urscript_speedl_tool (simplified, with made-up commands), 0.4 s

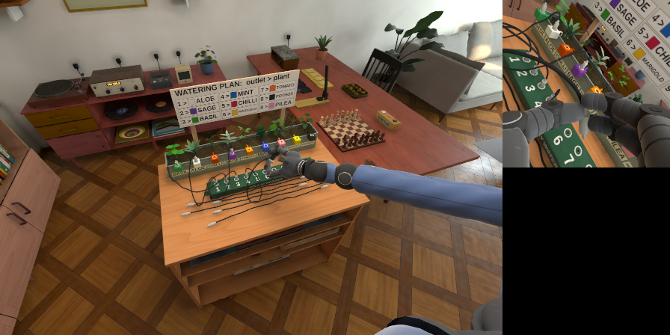R 71 709 717, -64 41 65, 38 -57 73, 0, tips 0 -14 159, 15 3 160, -15 12 161. Base. Camera 920, 0 73 69, 100 0 0

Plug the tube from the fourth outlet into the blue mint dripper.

speedl(in_tool([-0.059, 0.195, 0.114, -0.16, 0.28, 0.66]), a=5)
rq_move(255)
set_thumb([0.000, 0.007, -0.005])
set_index([0.000, -0.006, -0.005])
set_middle([0.000, -0.006, -0.002])
set_base([0.000, 0.000, 0.000])
